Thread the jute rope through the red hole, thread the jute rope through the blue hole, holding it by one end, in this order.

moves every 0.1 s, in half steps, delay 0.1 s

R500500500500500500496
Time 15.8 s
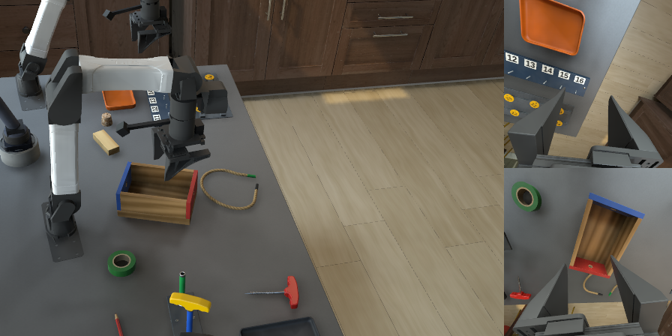C541 R469736502498600500462500593075 L432744654499600499462501592075

R508502506500490500500
R521506519499474498493
R532508525500464497500
R536508530500460497496
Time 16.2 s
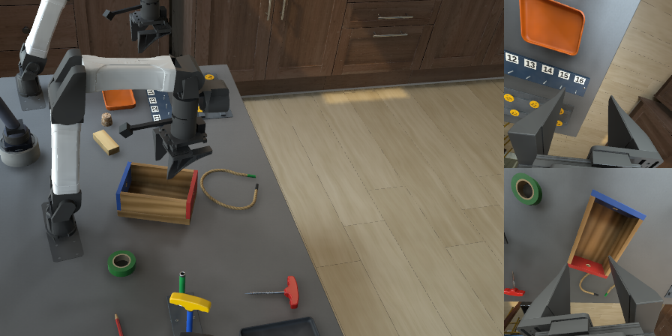C541 R470737504498600499453500588068 L432744654499600499462501592075

R533508530500460497500
R532508531499458498497
R533508530499458498500
R535510528500458497496
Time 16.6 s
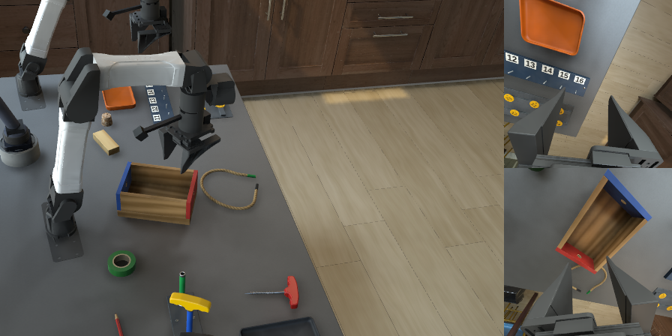C541 R476738510500600499431500572061 L432744654499600499462501592075

R532510528500460497500
R532508528499460498496
R533508530499460498500
R533510530499458498497
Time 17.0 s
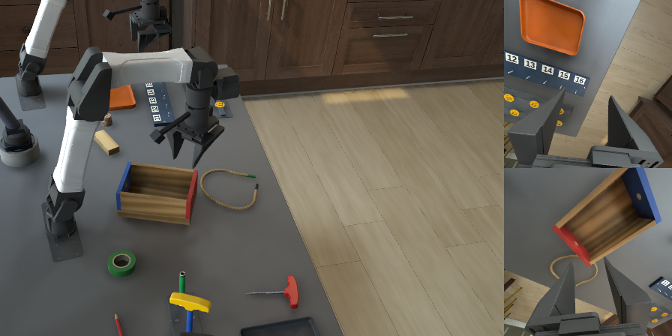C541 R481740515503600495422506562053 L432744654499600499462501592075

R532510528500458500500
R532510528500460500496
R532510531502460499500
R529510531500458500497
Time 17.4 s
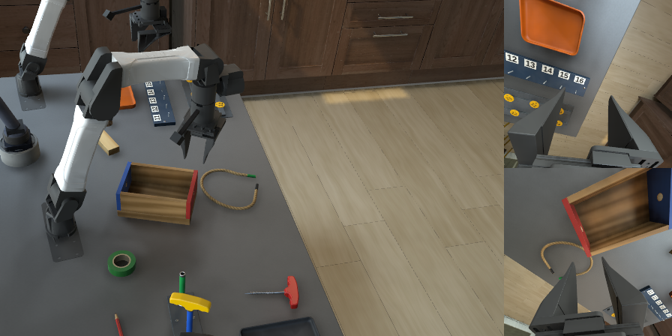C541 R487741520501600500404501526046 L432744654499600499462501592075

R529512531500458500500
R530514532500460500496
R530514532502460499500
R529514533502458499500
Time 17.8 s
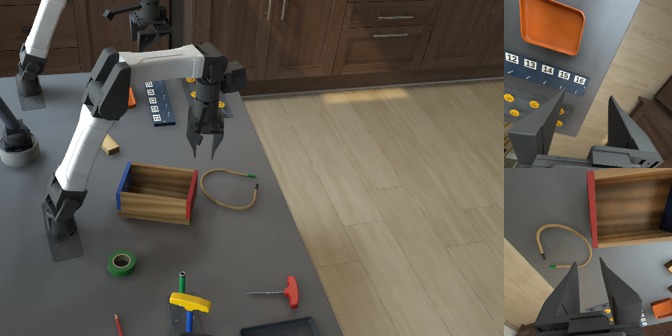C541 R492743525501600500400501499039 L432744654499600499462501592075

R527516532502458499500
R529520533501460502495
R530522532501460502500
R530524532500460500500
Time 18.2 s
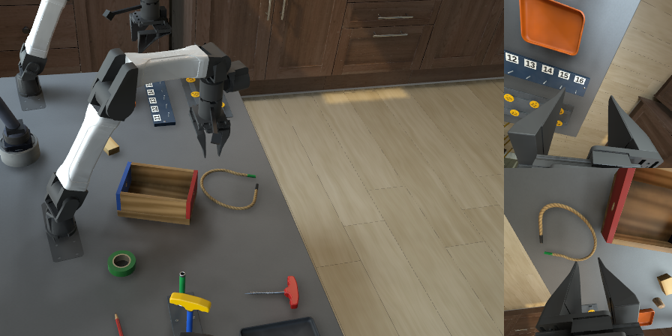C541 R497746531501600501404501472034 L432744654499600499462501592075

R527524532500460500500
R530528535502458499497
R531532534503458500500
R530538532501458502500
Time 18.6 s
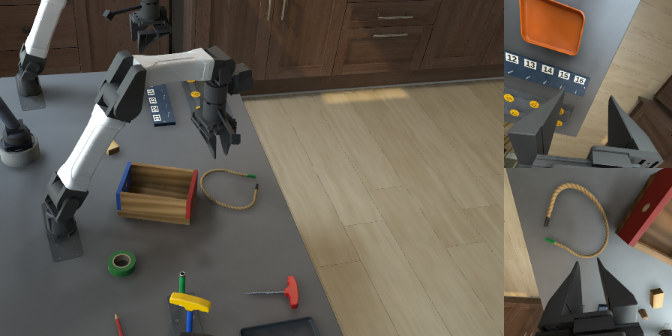C541 R502750536501600502415502448031 L432744654499600499462501592075

R530544532500460500500
R530548532500460500500
R530550532503460500500
R529550531501460502500
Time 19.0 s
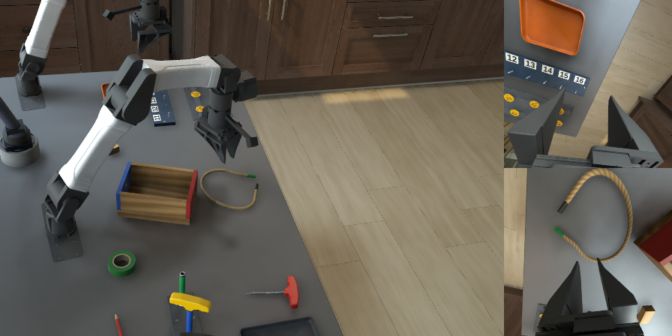C541 R508758541500600502432502427031 L432744654499600499462501592075

R522540526500468500500
hold
R507510508
hold
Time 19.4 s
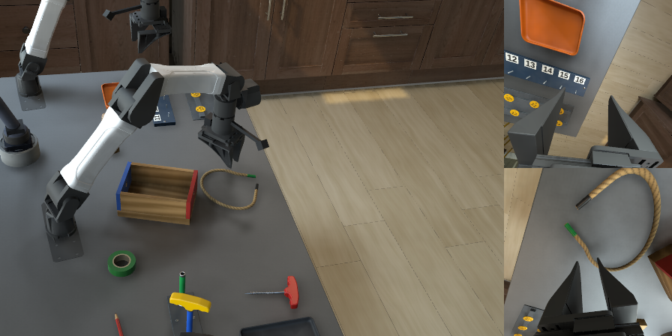C541 R511764544500600502445502416031 L432744654499600499462501592075

hold
R500516503
R494532500498502501500
R490544498497506503500
R490544498496506501500
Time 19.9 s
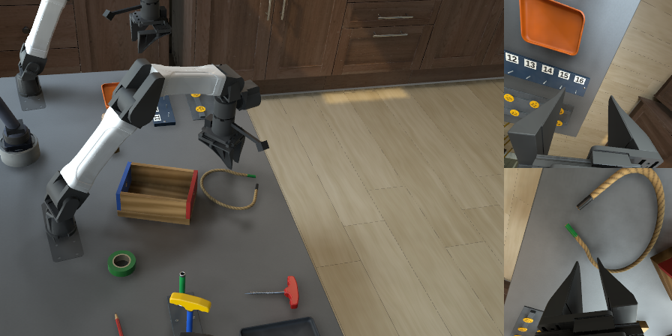C541 R511766545500600502445502417031 L432744654499600499462501592075

R494540500
R496538498
R496530498497502503500
hold
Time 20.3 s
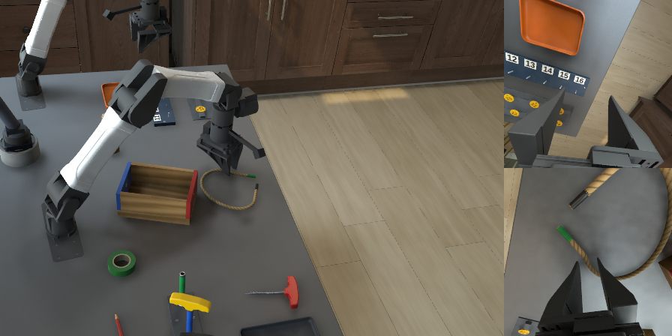C541 R510772544500600502443502418031 L432744654499600499462501592075

hold
R495520497497500503469
hold
hold
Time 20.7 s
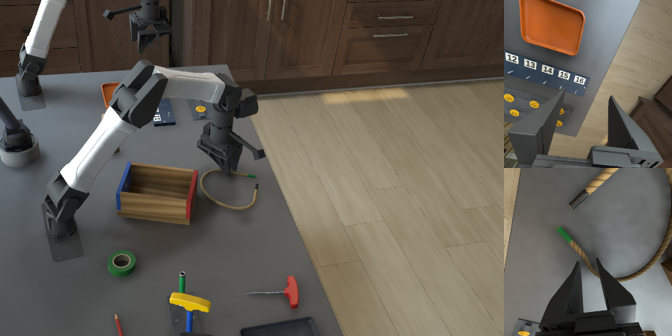C541 R511772545501600502442502418018 L432744654499600499462501592075

hold
hold
hold
R498496491500516500500
R503474485503532497500
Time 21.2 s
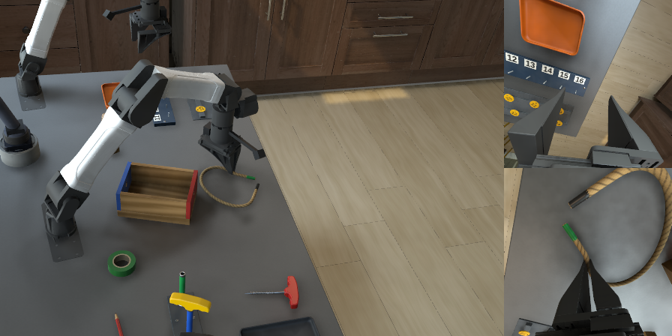C541 R511772545501600502442502418006 L432744654499600499462501592075

R503462482503540497500
R507456481505544496500
R508458482503544495500
R507466481503542495500
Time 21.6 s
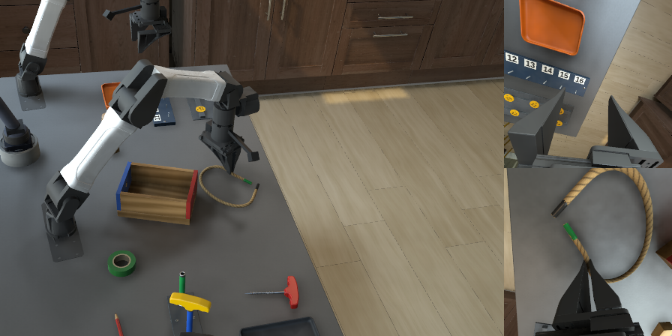C541 R510769541501600502425502434006 L432744654499600499462501592075

R504474480503542497500
R500482479502542499500
R500488479500542500500
R500494479500542503500
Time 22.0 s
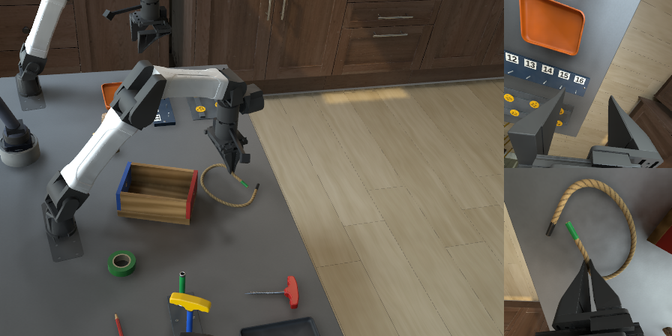C541 R510766538502600502409503458006 L432744654499600499462501592075

R502494480500542503500
R502498480498544501500
R500500479498544501500
R499500477500542503500
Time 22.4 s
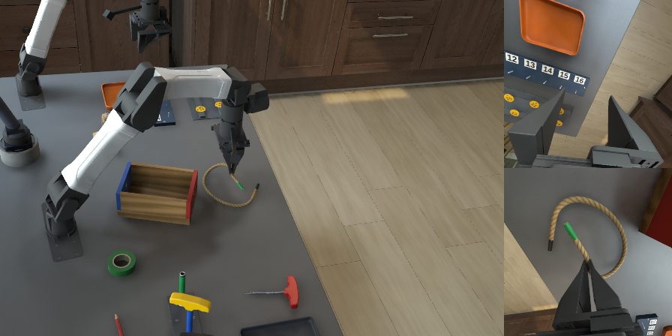C541 R510763534503600502401503485006 L432744654499600499462501592075

R499498477501542502500
R500498479500542500500
R502498480500542500500
R503496482500542500500
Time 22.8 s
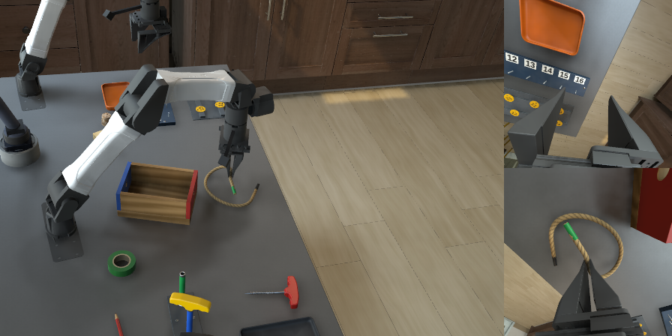C541 R510763530503600502401503513006 L432744654499600499462501592075

R503498479500542500500
R502500477498542501500
R502502477498542501500
R502500477500542500500
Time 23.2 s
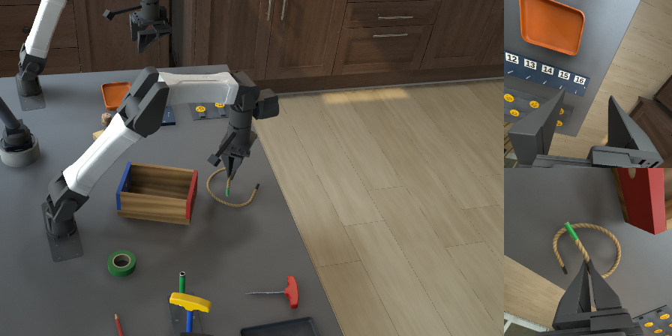C541 R510761526504600501408503540006 L432744654499600499462501592075

R502500477500542500500
R502498477500542500500
R500494479499542498500
R502488477500542497500
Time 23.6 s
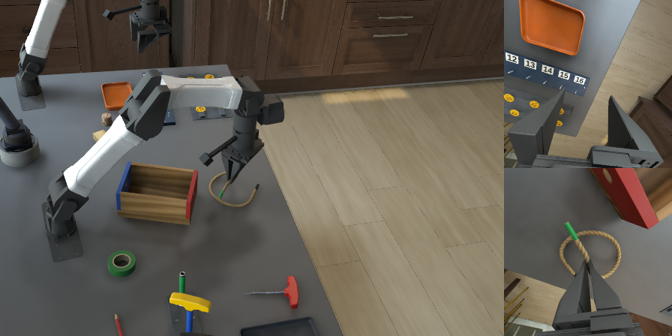C541 R510761523504600501423502564006 L432744654499600499462501592075

R499486477500542497500
R498484476500544497500
R499484477500542497500
R499484477502542496500
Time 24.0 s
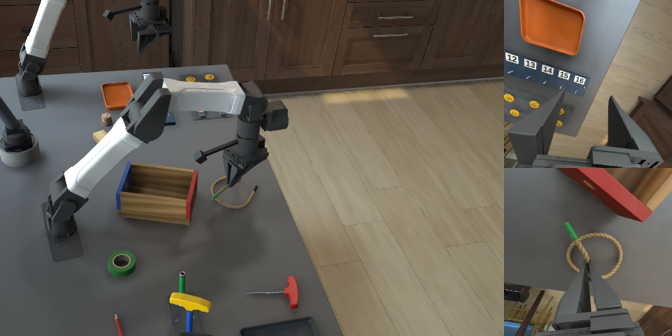C541 R510761519504600499444503583006 L432744654499600499462501592075

R499486477502542496500
R500486476502542496500
R502490477500542497500
R502492477500542497500
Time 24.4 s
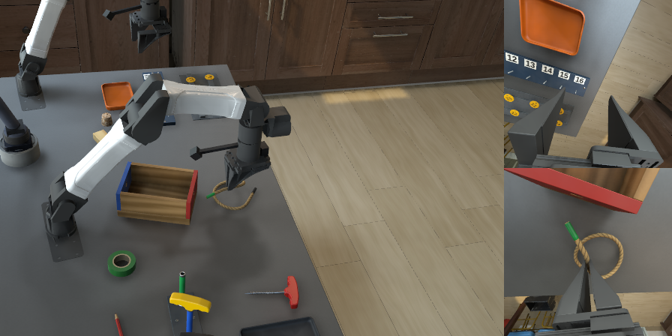C541 R510760515505600499469502595006 L432744654499600499462501592075

R500492479500542497500
R500490479500542497500
R502490477499542496500
R502490477499544496500
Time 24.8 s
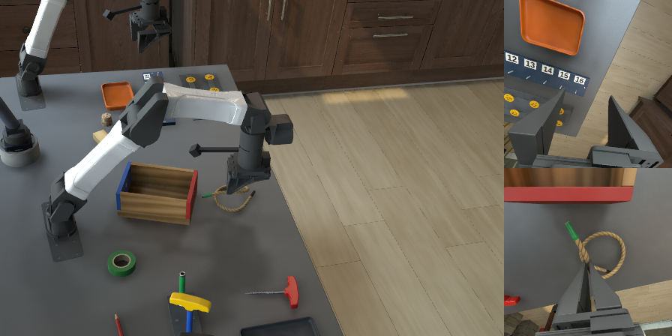C541 R510760511504600498497502600006 L432744654499600499462501592075

R500490476500542497500
R499490477502540496500
R495492485500526497500
R492492494500512497500
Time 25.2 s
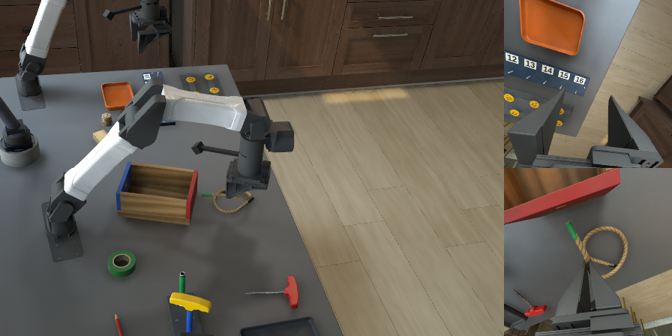C541 R510760507504600497524502597006 L432744654499600499462501592075

R495492497
hold
hold
hold
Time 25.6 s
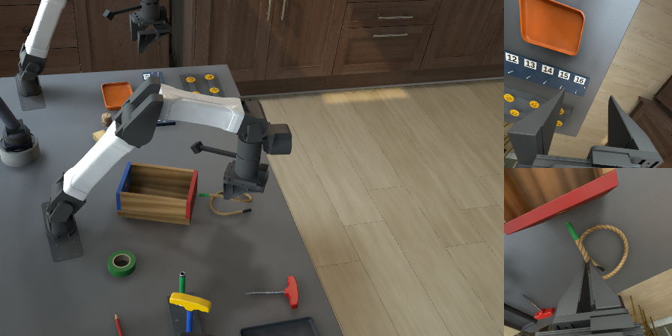C541 R509760507503600496529502596006 L432744654499600499462501592075

hold
hold
hold
hold
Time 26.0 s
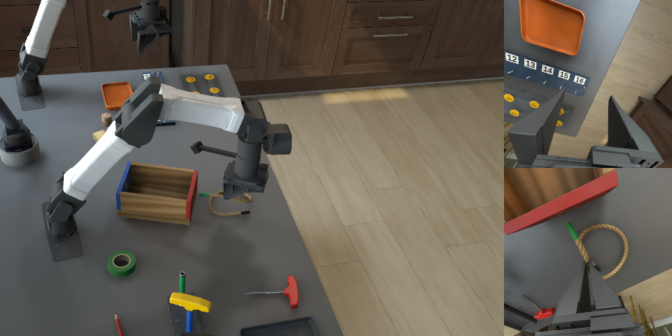C541 R509760507503600496529502596006 L432744654499600499462501592075

hold
hold
hold
hold
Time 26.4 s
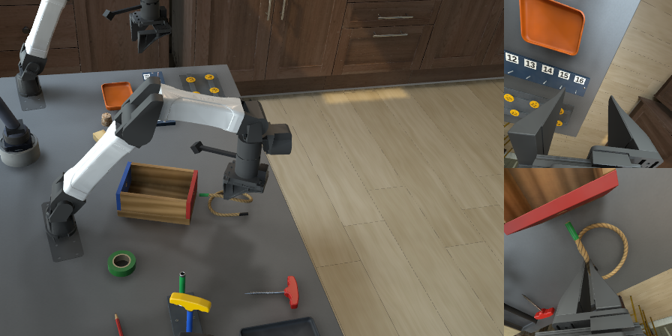C541 R509760507503600496529502596006 L432744654499600499462501592075

hold
hold
hold
hold
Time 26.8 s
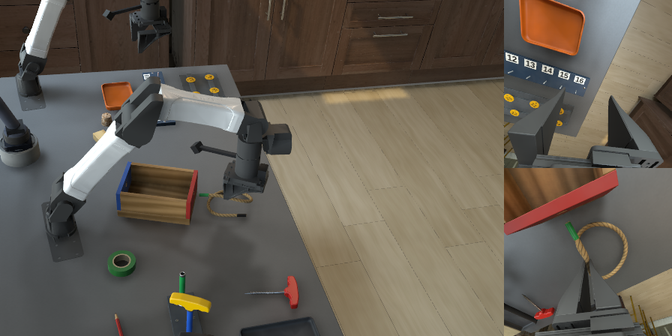C541 R509760507503600496529502596006 L432744654499600499462501592075

hold
hold
hold
hold
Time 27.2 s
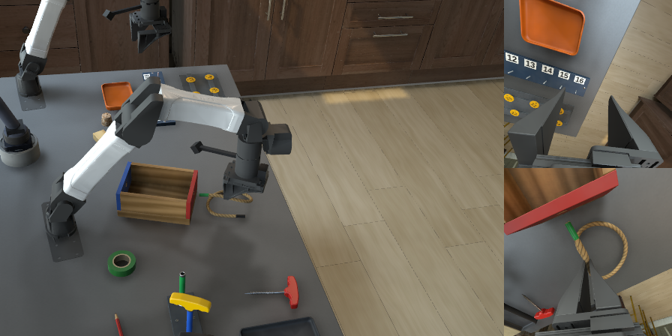C541 R509760507503600496529502596006 L432744654499600499462501592075

hold
hold
hold
hold
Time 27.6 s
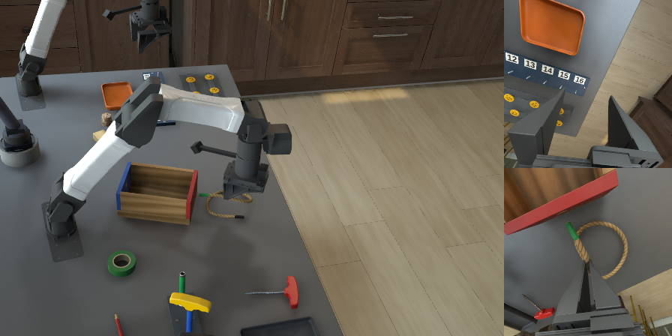C541 R509760507503600496529502596006 L432744654499600499462501592075

hold
hold
hold
hold
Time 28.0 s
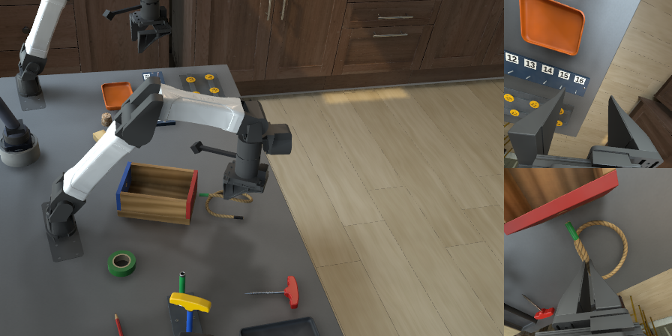C541 R509760507503600496529502596006 L432744654499600499462501592075

R495484504
R488480508500500497500
R490482506
R491488505
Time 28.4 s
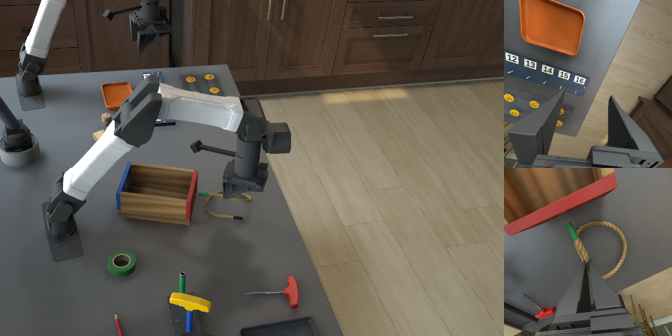C541 R508759507504600497529502596006 L432744654499600499462501592075

hold
hold
hold
hold
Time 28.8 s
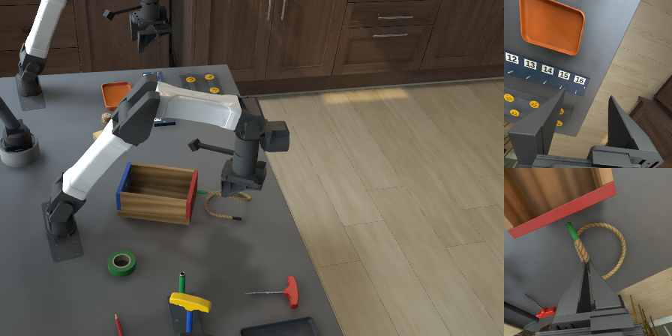C541 R507759508504600497529502596006 L432744654499600499462501592075

hold
R494492502
R491492502
R490492503
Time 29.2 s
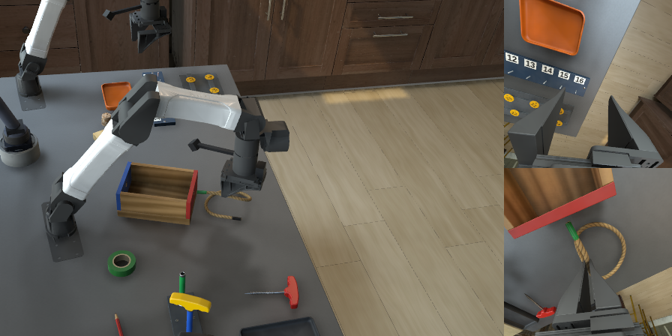C541 R507759508504600497529502596006 L432744654499600499462501592075

R493492504
R494492502
R493494501
R493494501
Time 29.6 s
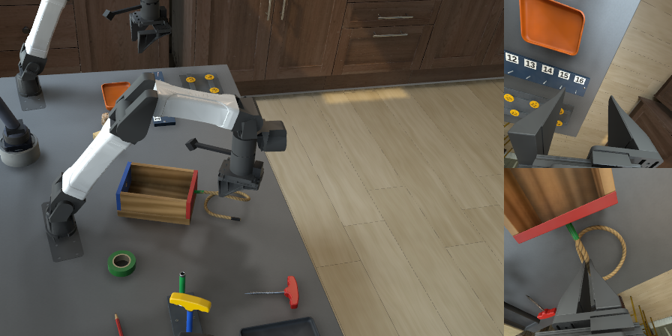C541 R505759508503600496529502596006 L432744654499600499462501592075

R491492502
R490492503
R484492503
R476494502499494496500
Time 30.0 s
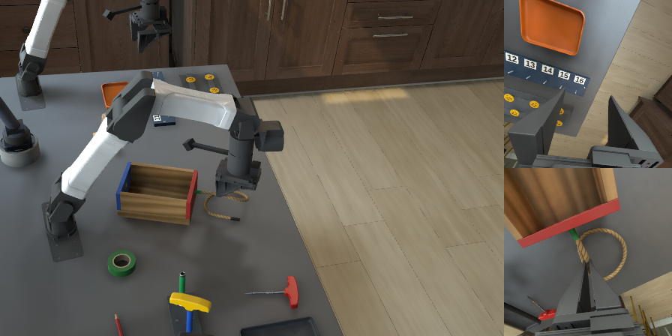C541 R504759508503600497529502596006 L432744654499600499462501592075

R469494503499488496500
R463494503499484496500
R462496501499484496500
R462496501499484496500
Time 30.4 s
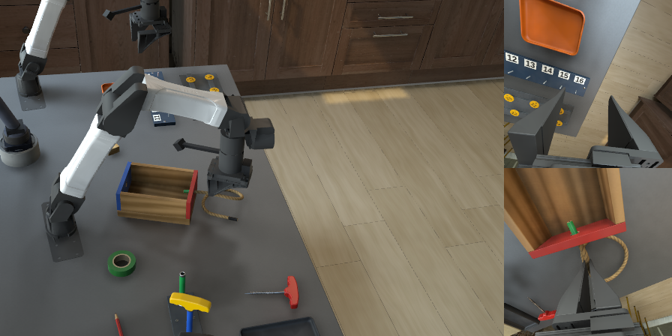C541 R498759508505600496523503597006 L432744654499600499462501592075

R462498501500484497500
R474496501500488497500
hold
hold
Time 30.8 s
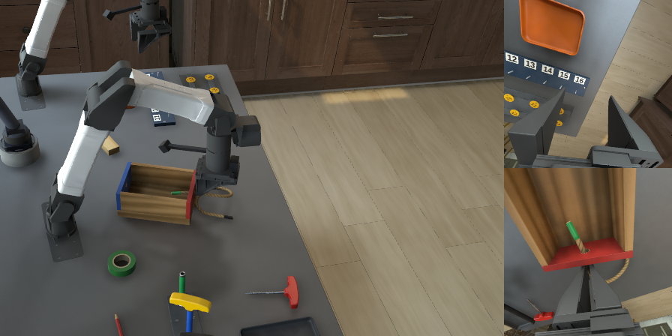C541 R491759508506600497514503599006 L432744654499600499462501592075

hold
R498496501500498497514
hold
hold
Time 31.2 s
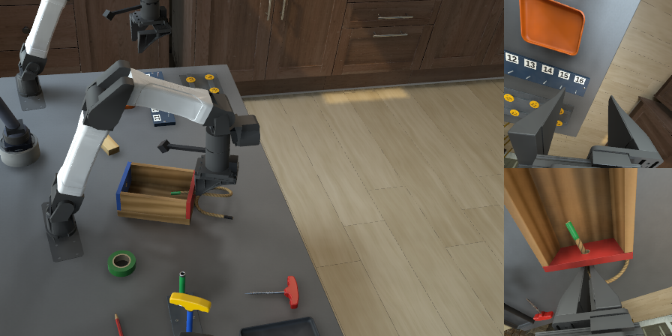C541 R491759508506600497514503599009 L432744654499600499462501592075

hold
R500490500
R503466500
R501442502500498497504
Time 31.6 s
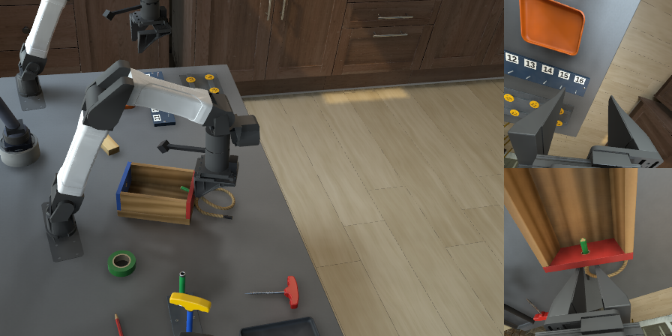C541 R491759508506600497514503599020 L432744654499600499462501592075

R485436505
R463452506500500497500
R446472507500500497500
R437492506500500497500
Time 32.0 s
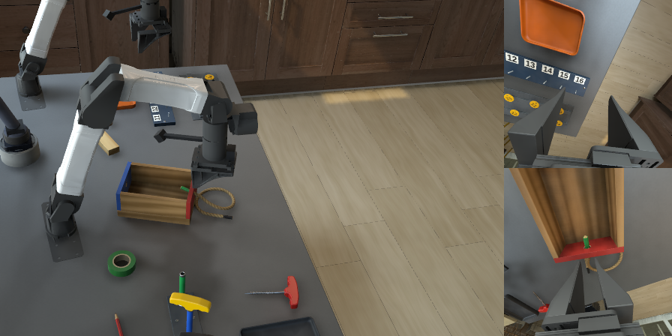C541 R488750509506600497513502599024 L432744654499600499462501592075

R444514506
R461526504
R481522503
R493508501500500497500
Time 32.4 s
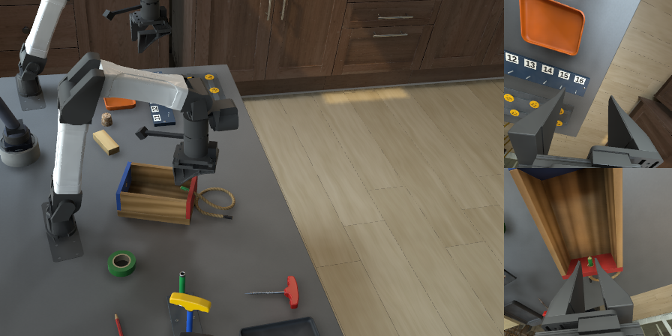C541 R478752510506600497513502599024 L432744654499600499462501592075

hold
hold
R502500499498498486500
R506502498496498474497
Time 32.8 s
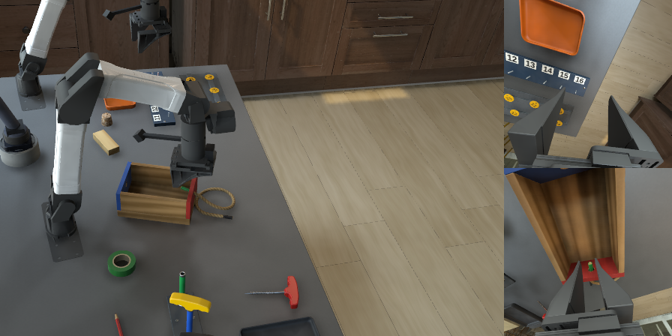C541 R477753510507600497513502599024 L432744654499600499462501592075

R507502499495498467500
R510504502495498467500
R510508502495496470500
R510512499496498477500
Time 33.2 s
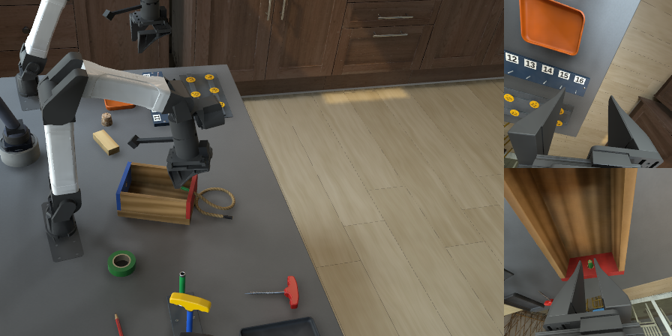C541 R479754510525597495512502599021 L432744654499600499462501592075

R509520498498500486500
R506524495498500494500
R505518496
hold
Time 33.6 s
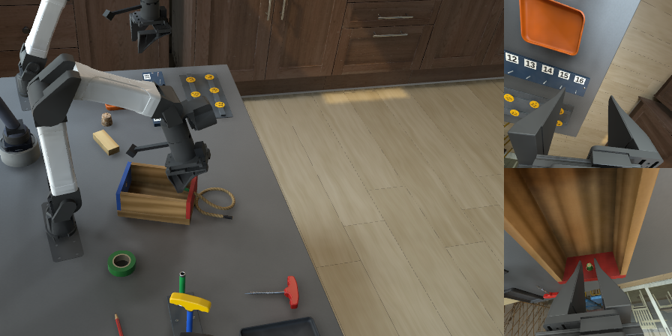C541 R480757509535594494511502599021 L432744654499600499462501592075

hold
R497508497498500501479
hold
hold
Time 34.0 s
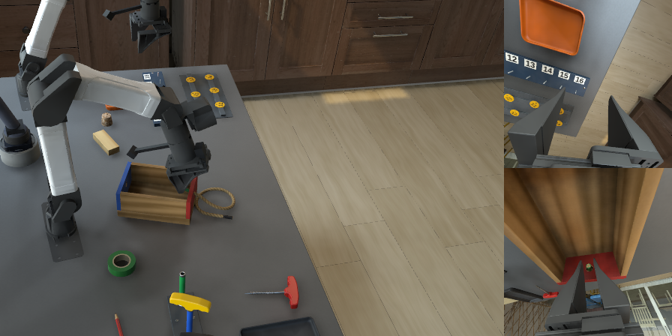C541 R481758509536593494511502599008 L432744654499600499462501592075

hold
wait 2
R473506502501500504500
R448506507502500509500
R431506506502500511500
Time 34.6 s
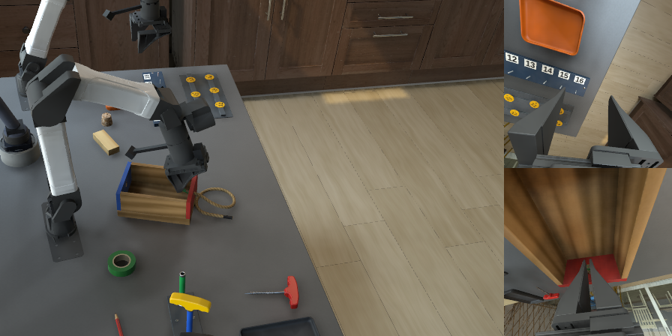C541 R478758510534594495511502599007 L432744654499600499462501592075

R430508504502500511500
R430510504502502511500
R430512504500502513500
R430512504502502514500
